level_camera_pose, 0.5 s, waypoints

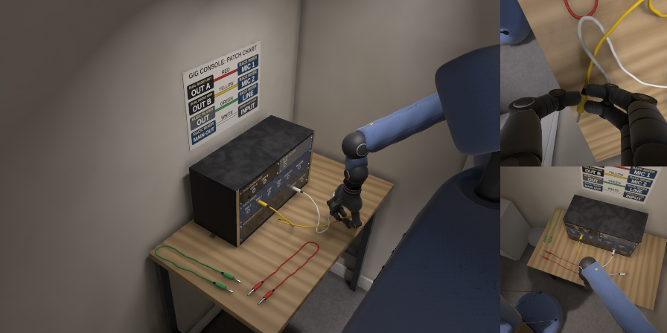R 355 1037 1114, 0 98 19, -53 -16 83, 4, tips 0 -15 158, 15 12 159, -15 11 160. Base. Camera 1861, 0 58 82, 100 -1 0
R589759529500598519447484583004t500500500i500500500m500500500 B500500500

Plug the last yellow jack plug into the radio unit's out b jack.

R571742527472582549411458520000t500517489i500486493m500483491
